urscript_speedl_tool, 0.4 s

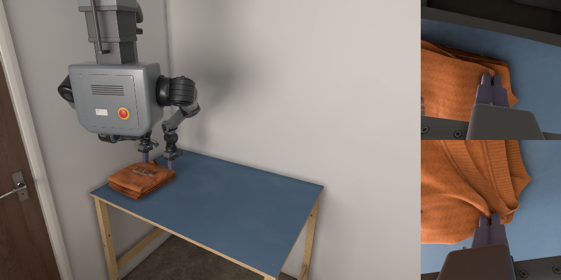R -260 825 1604, -5 100 -7, 54 8 84, 4. L -452 828 1735, -8 100 -5, 54 9 84, 3. Base. Camera 892, 0 37 93, 100 1 0

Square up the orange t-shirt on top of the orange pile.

speedl(in_tool([0.000, -0.001, 0.014, 0.00, 0.00, 0.00]), a=5) # right
rq_move(255) # right
speedl(in_tool([0.000, 0.000, 0.016, -0.04, -0.02, 0.00]), a=5) # left
rq_move(241) # left
set_base([0.000, 0.000, 0.000])
